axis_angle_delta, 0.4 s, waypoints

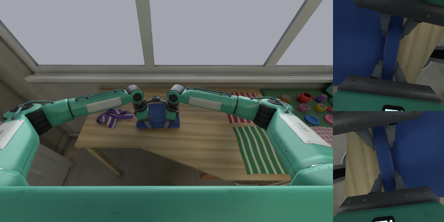R 533 5 759, -17 24 -95, 98 1 -18, 32. L 531 93 760, -18 -26 -95, -98 -1 19, 32. Base. Head 0 52. Camera 130 0 1396, 61 0 -79, 0 -100 0

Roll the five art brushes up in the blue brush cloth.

right position: 0.2 0.0 0.0; rotation: 0.02 1.00 -0.01 7.6; gripper: 2.9
left position: 0.3 -0.1 0.1; rotation: -0.01 1.00 0.00 6.9; gripper: 2.9
base: 0.0 0.0 0.0
